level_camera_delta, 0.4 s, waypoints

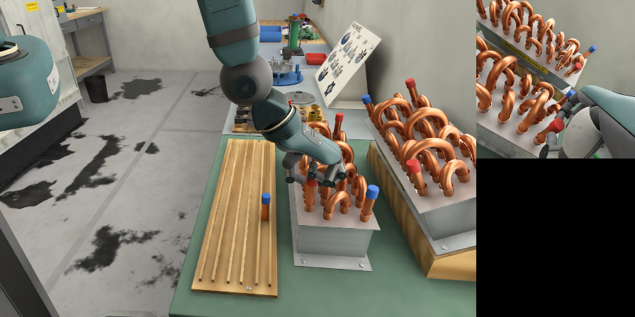R 130 340 443, 3 99 11, 98 0 -21, 11, tips 18 28 107, 18 64 108, 6 45 62. Base. Camera 468, 0 53 85, 100 1 0

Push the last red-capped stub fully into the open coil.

R500490500500500500499t500501500i500500500m500499511 B500500500
